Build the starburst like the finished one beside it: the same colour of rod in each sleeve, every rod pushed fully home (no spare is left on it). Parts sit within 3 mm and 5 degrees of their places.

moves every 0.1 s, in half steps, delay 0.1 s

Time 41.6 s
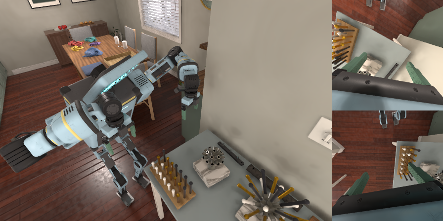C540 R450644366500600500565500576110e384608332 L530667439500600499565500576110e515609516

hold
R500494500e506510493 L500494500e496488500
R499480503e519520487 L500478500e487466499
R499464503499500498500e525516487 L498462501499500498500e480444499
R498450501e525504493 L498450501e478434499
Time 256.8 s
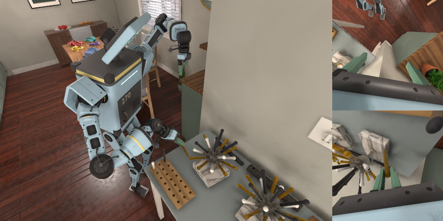C540 R518695405570572496443559557016e425663352 L526635512501600499539500592110e495575584

R534482524473504474500
R532482522473502474500
R530482523473502474500
R527482520474502475500
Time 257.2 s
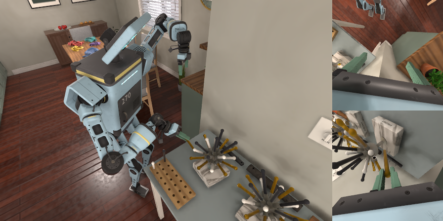C540 R525691410582554481458579544016e433668359 L526634512501600499539500592110e495575584

R523484517477502477500
R519488512479502478500
R517494505483500483500
R512498498488500490500
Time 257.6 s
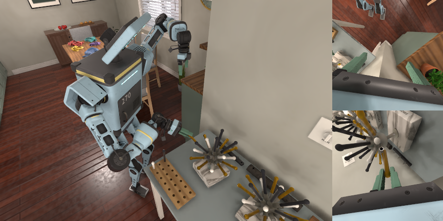C540 R530688414589535473473592529016e438672365 L526634512501600499539500592110e495575584

R511500494493500494500
R505502496497500497500
hold
hold
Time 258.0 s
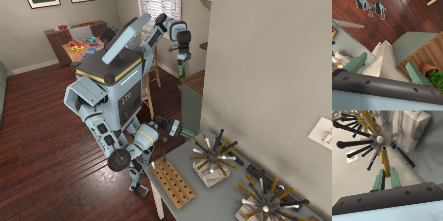C540 R532688413591530471477594525016e439672366 L526634512501600499539500592110e495575584

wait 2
R507502495
R512504491499500498500
R512504491e504492499
R510506492
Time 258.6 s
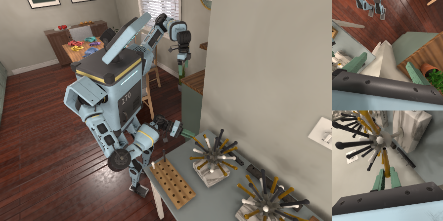C540 R533689412591530471477594525016e439672366 L526634512501600499539500592110e495575584

R509504490
R507506491
R507504491
R507502491
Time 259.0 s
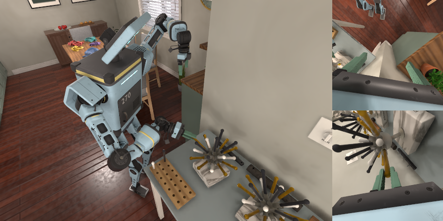C540 R535690410591529471477594525016e439671365 L526635512501600499539500592110e495575584

hold
R501500497
hold
hold
R506502493
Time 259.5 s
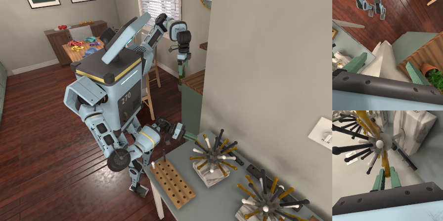C540 R536690409591530471477594525016e439671365 L526634512501600499539500592110e495575584

R512506487
R514506486
R512506487
R507504491
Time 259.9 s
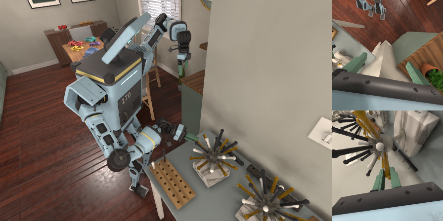C540 R538691407591530471477594525016e439671365 L526634512501600499539500592110e495575584

R504502494
hold
hold
R504502494498502501511
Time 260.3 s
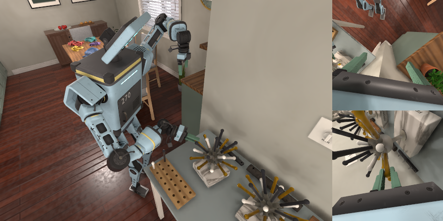C540 R539692406591530471477594525016e438670365 L525634513501600499539500592110e494575584

hold
hold
hold
R495498504
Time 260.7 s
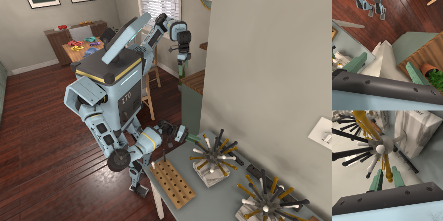C540 R540692405591530470477594524027e439670365 L526635512501600499539500592110e495575584

R483496506
R469492509
R454486515
R443482519500500500540e483500487
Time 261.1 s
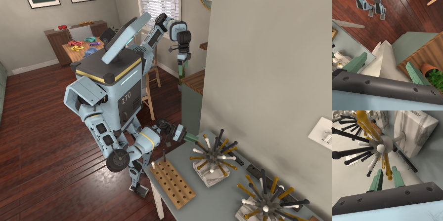C540 R535691407591530470477594524027e436671364 L526635512501600499539500592110e495575584

R443486525501500502540
R448490532499500503540
R458498543500500500540
R469504550501500497540
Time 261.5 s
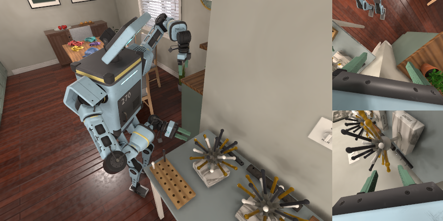C540 R523688413591530470476594524071e434673364 L526634512501600499539500592110e495575584

R477506542499500498532
R481506530
R488504515
hold
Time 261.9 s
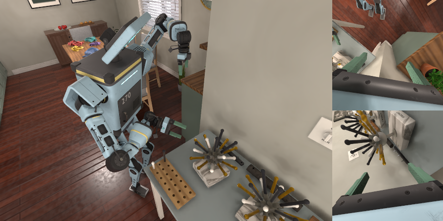C540 R518689421591530471477594524110e435677369 L526634512501600499539500592110e495575584

hold
hold
hold
hold
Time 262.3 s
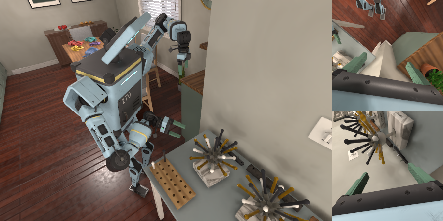C540 R517689422591530471477594524110e435677369 L526634512501600499539500592110e495575584

hold
hold
hold
hold
